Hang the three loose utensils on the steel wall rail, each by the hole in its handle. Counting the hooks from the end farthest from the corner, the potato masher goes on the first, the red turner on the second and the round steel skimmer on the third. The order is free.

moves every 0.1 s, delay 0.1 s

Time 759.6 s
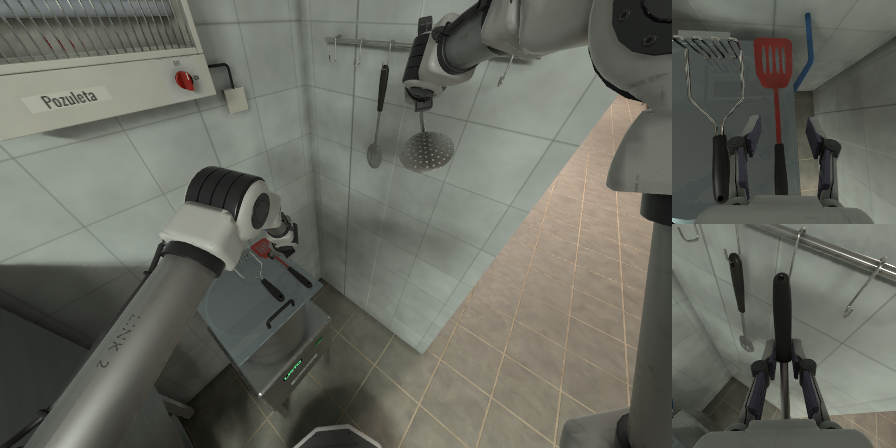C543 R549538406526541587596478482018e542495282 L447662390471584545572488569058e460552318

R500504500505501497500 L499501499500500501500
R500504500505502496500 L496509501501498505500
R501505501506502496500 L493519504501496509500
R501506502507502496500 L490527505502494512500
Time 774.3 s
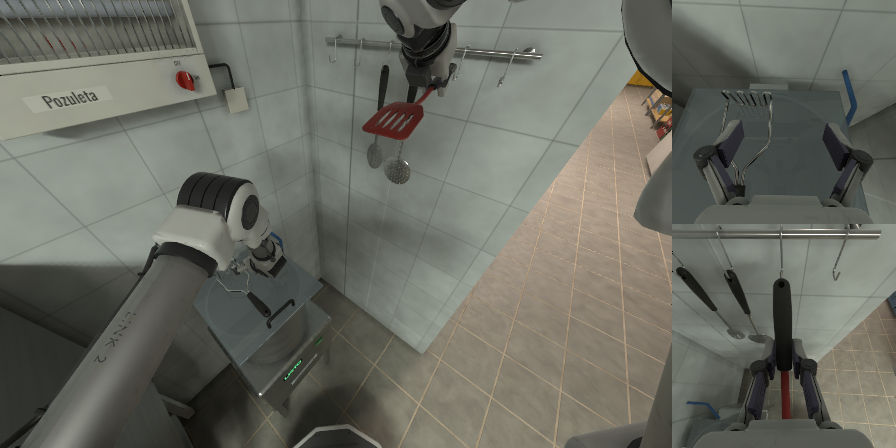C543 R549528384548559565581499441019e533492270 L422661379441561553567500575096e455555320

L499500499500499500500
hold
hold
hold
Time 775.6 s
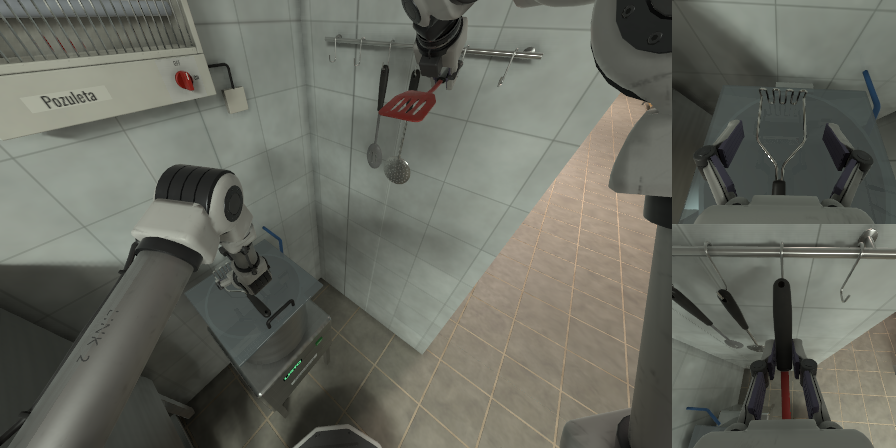C543 R557527395547562563581499441019e542494281 L412661366439561551565500576096e449551320

R499507498
R500507499
R500507499
R501506498
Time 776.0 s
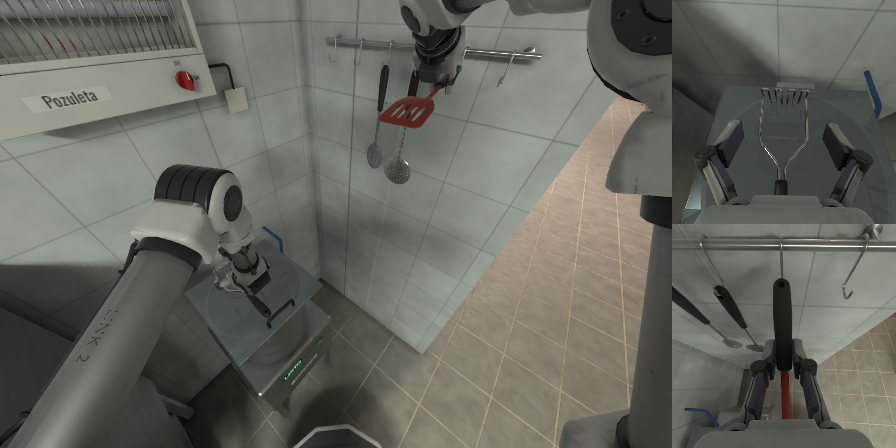C543 R557530395547562563581499441019e542494281 L412661366439561551565500576096e449552320

R500506498
R500504498
R500501498
hold
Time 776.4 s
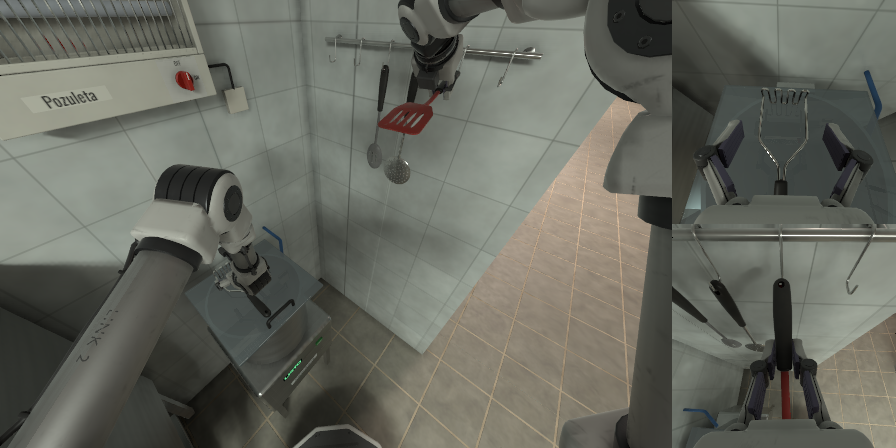C543 R557532395547562563581499441019e541494282 L412661366439561551565500576096e449552320

hold
hold
R501503499503500497500
R503506500507499494500
R503509500509499492500
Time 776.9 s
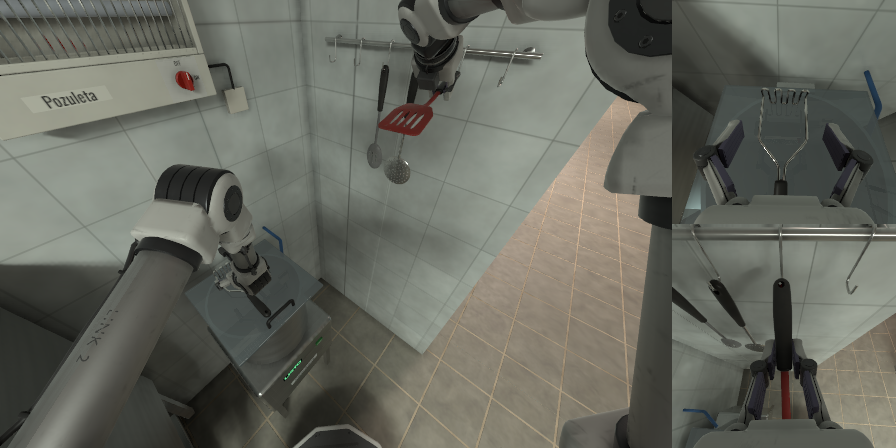C543 R557533395548560564581499441019e541494281 L412661366439561551565500576096e449552320

R504509500509499492500
R504510500509499492500
R504510501509499492500
R504509501508499492500
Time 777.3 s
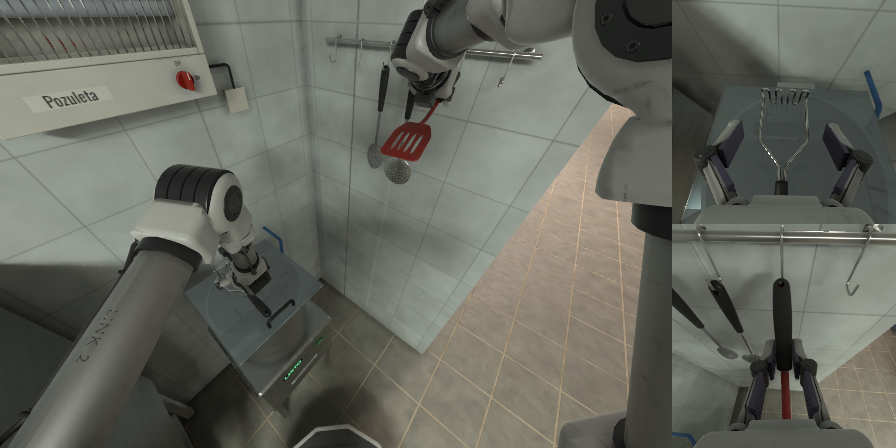C543 R559537396553547571581497442019e538494280 L412661366439561551565500576096e449552320

R504508501508499493500
R504507501508499493500
R505507501508499493500
R505508501507499492500
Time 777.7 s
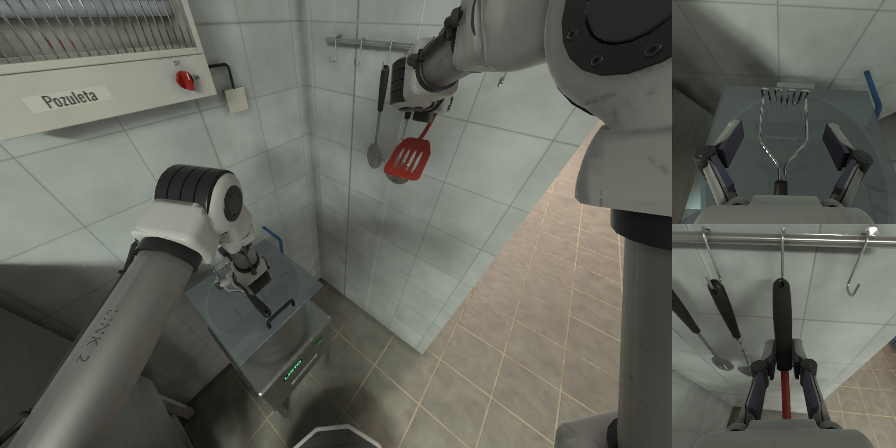C543 R560540397556533576582495442019e536495281 L412661366439561551565500576096e449552320

R505508502508499492500
R506508503509499492500
R507508504510499491500 L500501499
R508508505511499490500 L497510502
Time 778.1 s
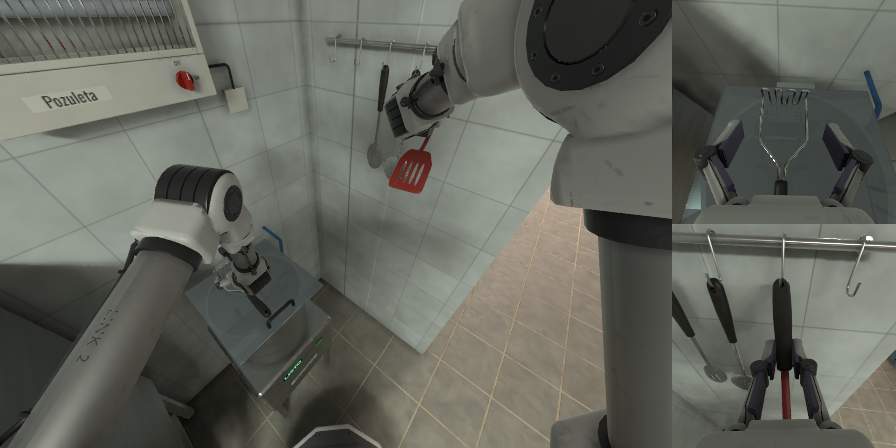C543 R561544398558519580582492443019e535498284 L412661366439561551565500576096e449552320

R509508506512499490500 L495519506500501499500
R509509508514498491500 L492526508
R509509511516497491500 L491527508
R509509513518496492500 L491525506500501500500
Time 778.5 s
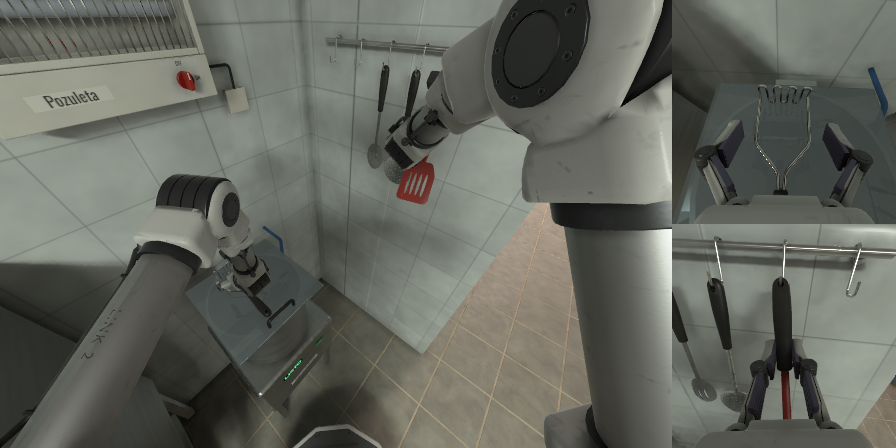C543 R564547401557497582582490443019e537502292 L410668368440561552565500576096e446558323

R512511517518495493500 L493521506
R514513522518494495500 L494517508
R517515526517494496500 L496514508
R505503505499501500500 L504500503
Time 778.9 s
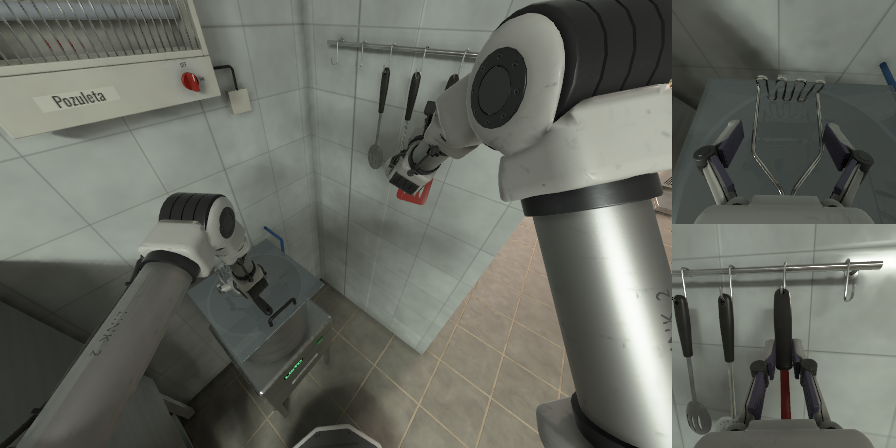C543 R566549406550472582585496447019e544510307 L408676373441561553566499575096e442567327

hold
R490487481 L501491495
R494490484 L496495489
R496493493 L498497495
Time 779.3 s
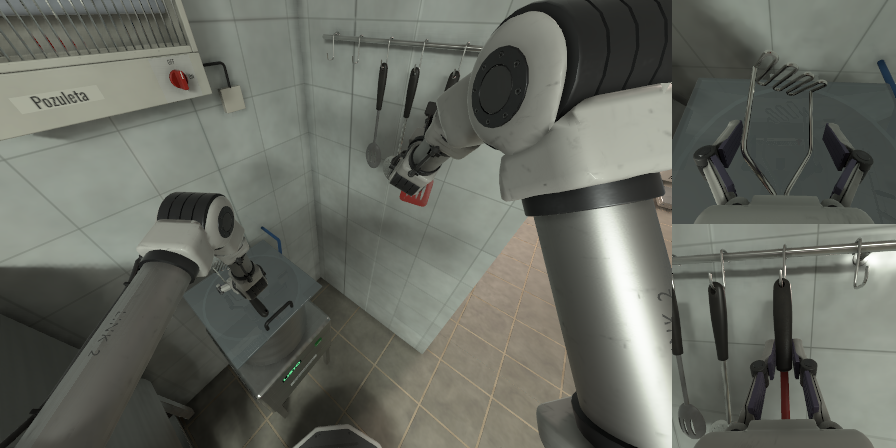C543 R566551404551474582584495446019e540509300 L406676369441561552566500575096e440565322

R500498500
L502501502
hold
hold
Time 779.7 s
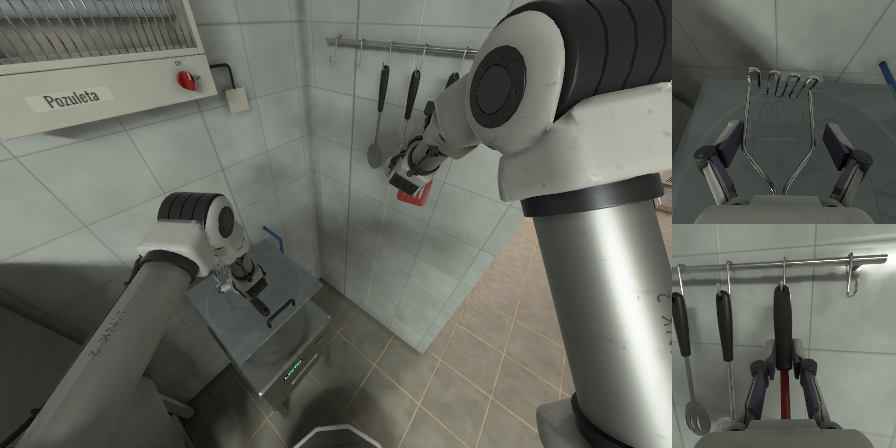C543 R565549404551472582584495446019e541509302 L407676371441561552566500575096e440566324

R501497498
hold
hold
hold
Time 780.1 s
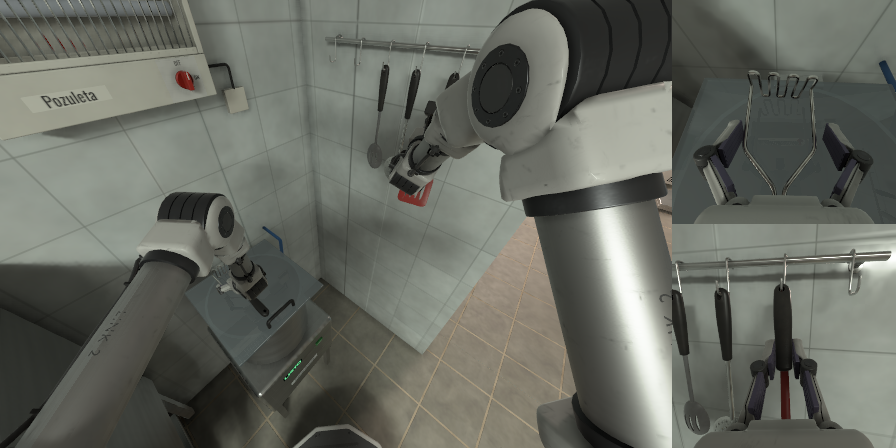C543 R566550404551473582584495446019e541509302 L407676370441561552566500575096e440565324

hold
hold
R503499502505500497500 L498500499
R505500505509499495500 L496502499
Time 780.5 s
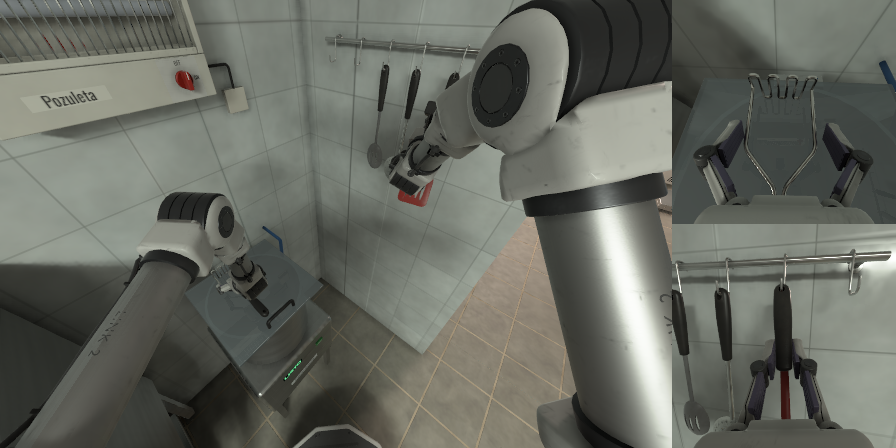C543 R565550404551473582584495446019e541509302 L407676370441561552566500575096e440565323

R507501509513498494500 L495504500
R507501511513498495500 L495505501
R507500512513497496500 L495505502
R507499512514497496500 L496504502
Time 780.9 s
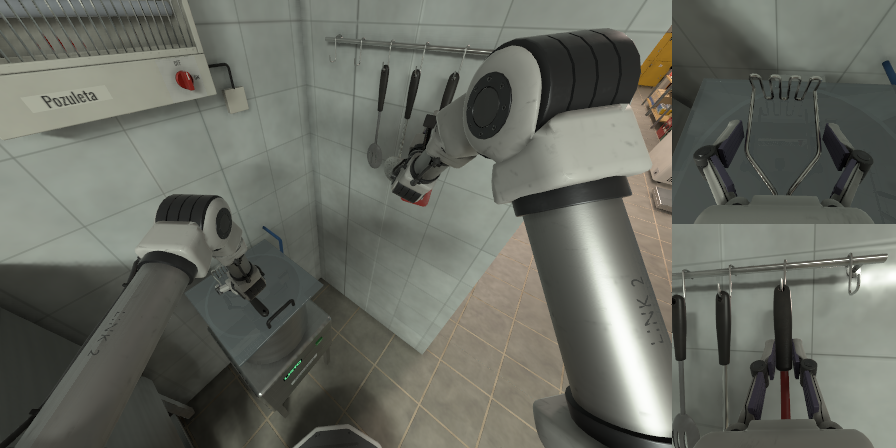C543 R567551407547458578585496447019e545516310 L405677371441561552566500575096e438567324

R507499511514497495500 L498502501
R507498510513497495500
R507498508510498495500
R505497505508499496500
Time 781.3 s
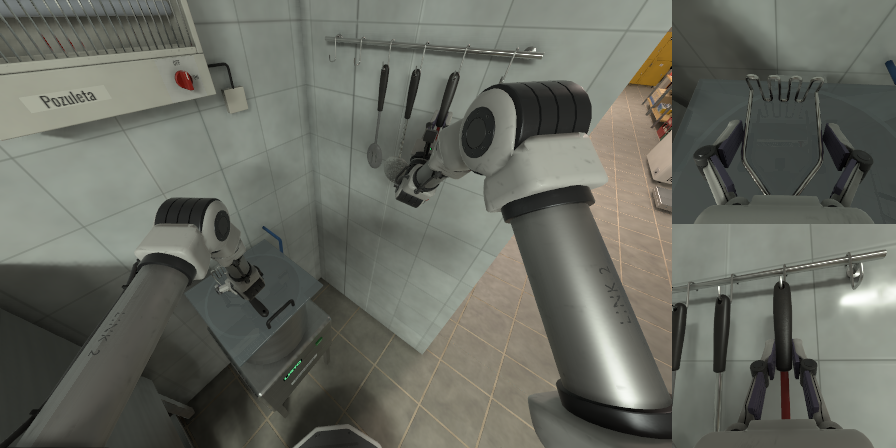C543 R569553411540442571587500450019e552526318 L404679371441561552566500575096e437568323

R503496502505499498500
hold
hold
hold
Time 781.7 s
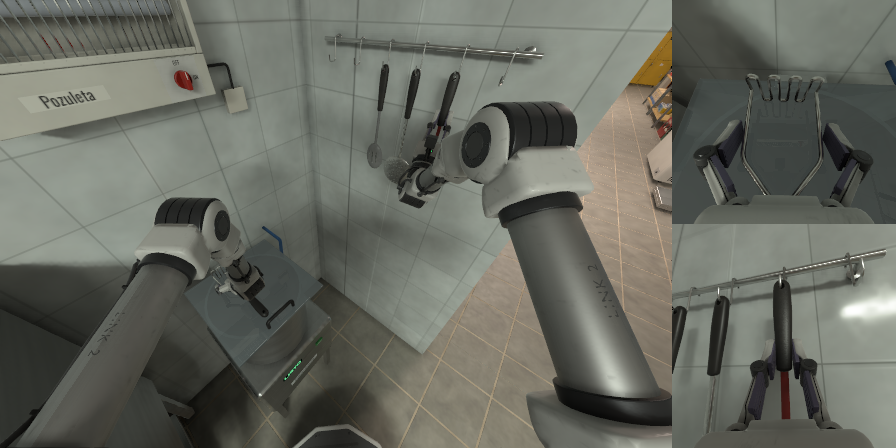C543 R571553413537435567588500452019e554531321 L404679371441561552566500575096e437568323

hold
R500497498501500500538 L500499498501500500460
L499499498501500500460
L499499498500500500460
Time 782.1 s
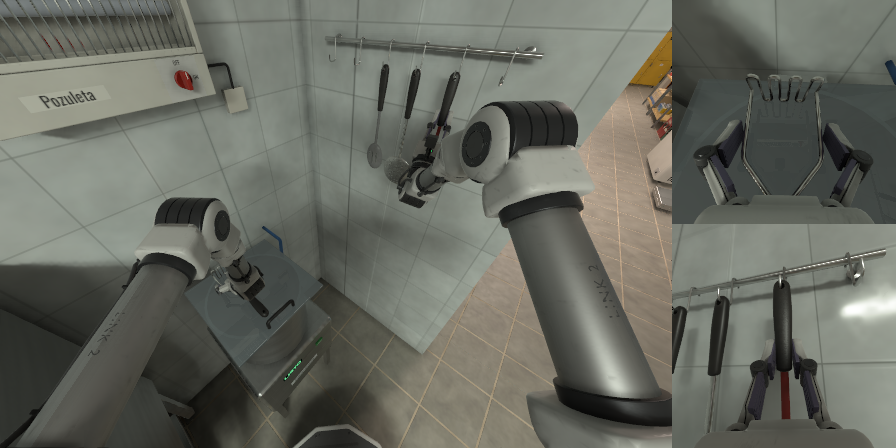C543 R571552413537435567588500452023e554530321 L404679371441561552566500575094e437568323

R500501499 L499499499500500500490
L500499500500500500490
L500499499500500500490
R496503492500501500500 L500492500
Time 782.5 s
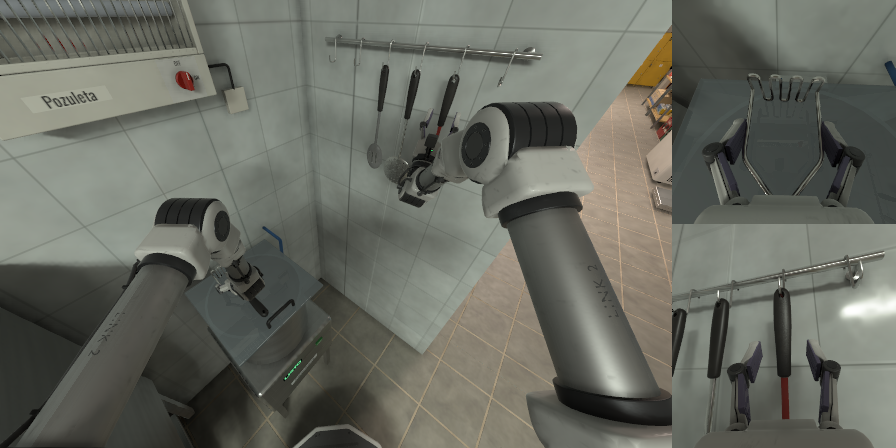C543 R571552413537435566588500452057e555531321 L404679372441561552566500575088e437569324

R489509481500501501500 L500479501
R481515471500503502500 L501465507498501498500
R478519466501506504500 L503458514496502495500
R480520466501512507500 L506457525494505491500
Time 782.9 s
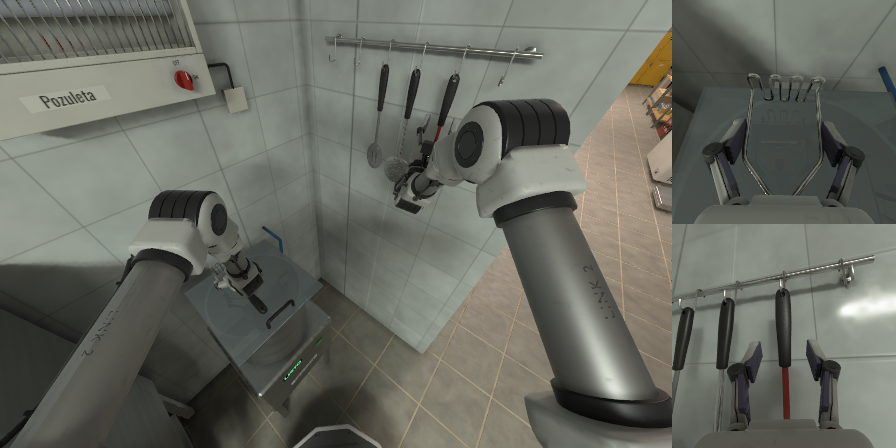C543 R567556408539436566587501451057e550530320 L404672372441562552566500575088e437562323

R487519469501517510500 L511460536493508486500
R497517474500522513500 L519461545494512482500
R506514477500524516500 L526461549497516479500
R514511481500525519500 L532460550502519478500
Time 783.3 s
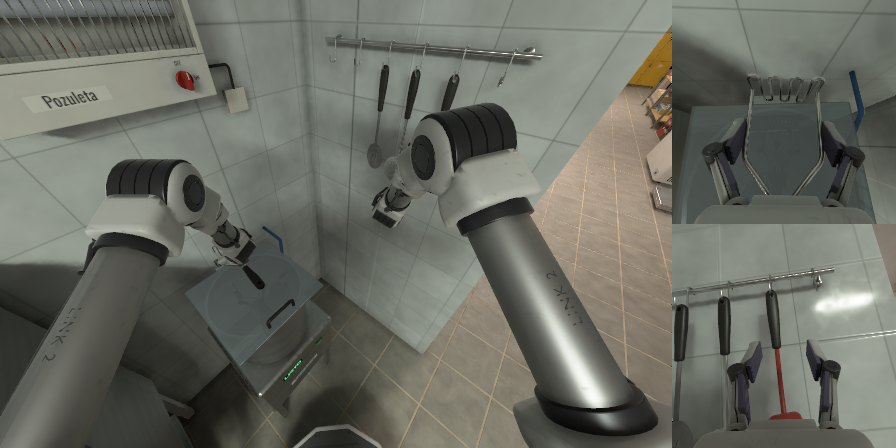C543 R562563397557441556575510435057e535532318 L408657386457574551573495569088e435547320

R518511483499524521500 L535458549506520477500
R516511487499521521500 L533463540507518480500
R512510490499516518500 L527469530507514484500
R509509493499512516500 L522476523508511487500
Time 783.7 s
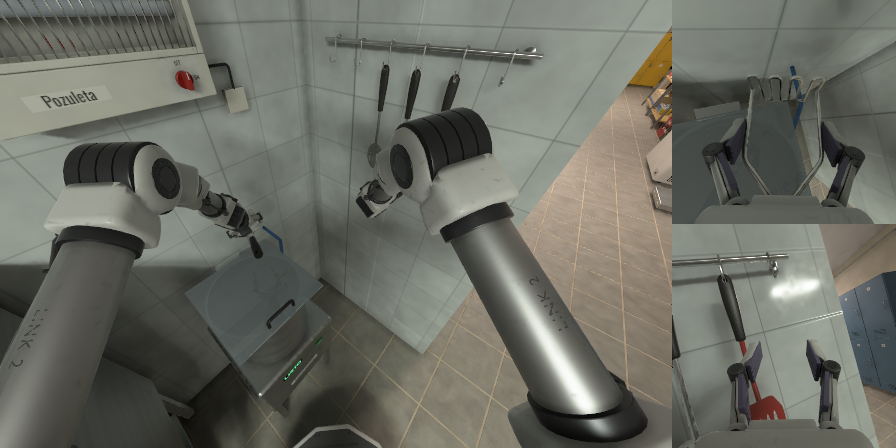C543 R568568391584459535547525416057e530533317 L421643404492579560582471549088e430541317

R508508494499509514500 L519478519508510488500
R508511495498510517500 L523475521510511487500
R507515494498512522500 L529468525513514484500
R505518496498513527500 L534462527517515482500
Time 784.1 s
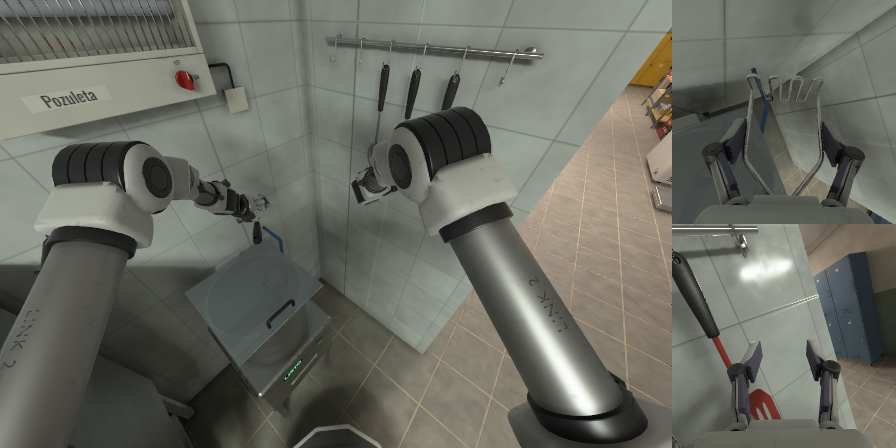C543 R571572389595478522528531409057e529532316 L429633414514573568582454533088e427541317

R501520497498512529500 L535459527519515481500
R497521500498510531500 L534458524521515482500
R492521501499508531500 L533458520521514483500
R487520504499506531500 L533457516523513483500
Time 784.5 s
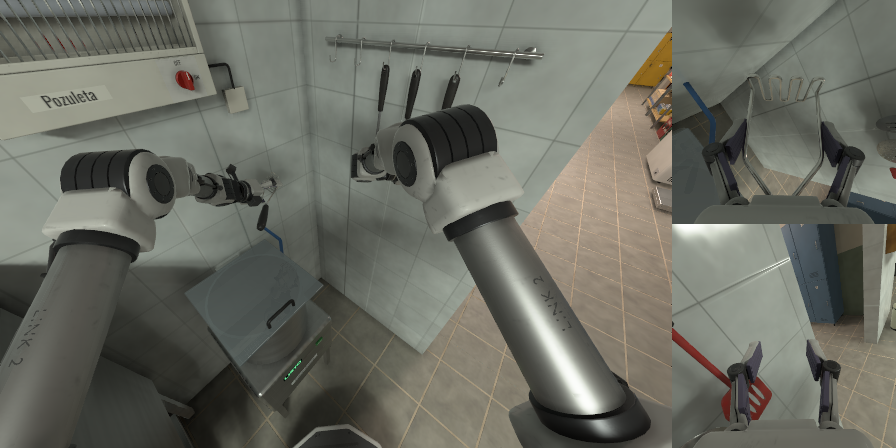C543 R571579388599515507501534406057e531532316 L442618425542549576572431505088e426545318

R483518505500504531500 L533458511523513483500
R479516507500503532500 L533459506524512484500
R475514509501502532500 L533460502524511484500
R471512510501501532500 L534462497524511484500
